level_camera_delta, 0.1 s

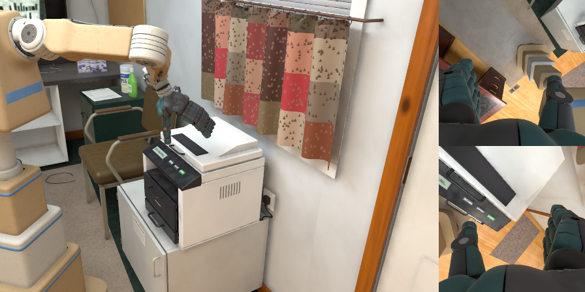R -106 592 1406, 43 90 6, 88 -41 -24, 156, tips 0 -96 180, 43 93 184, 14 93 184, -14 93 184, -43 93 184. L -1023 290 1607, -1 100 0, 97 0 -25, 156, tips 0 97 180, 43 -93 183, 14 -93 183, -14 -93 183, -43 -93 183. Camera 1093, 1 42 91, 100 -3 0

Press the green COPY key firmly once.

R497494505500500500500t500501500i500499500m500499500r500499500l500500500 L500500500
